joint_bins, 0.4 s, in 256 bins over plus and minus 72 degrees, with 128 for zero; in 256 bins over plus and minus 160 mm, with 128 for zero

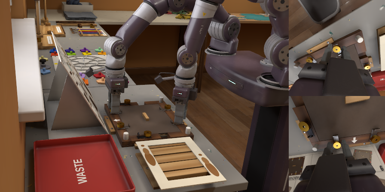R joints -16 51 20 62 0 46 -165, 548 -51 45, 0 0 -100, -2 100 0, 33. L joints -23 18 39 110 1 14 164, 336 71 45, 0 0 -100, 62 79 0, 33. Torso joints 671. Base. Camera 804 1054 549, -30 -88 -37, -95 29 6

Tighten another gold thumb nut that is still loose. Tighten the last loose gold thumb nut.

128 129 127 127 128 129 128 0 128 128 128 128 128 128 128 0 128 128 128 128
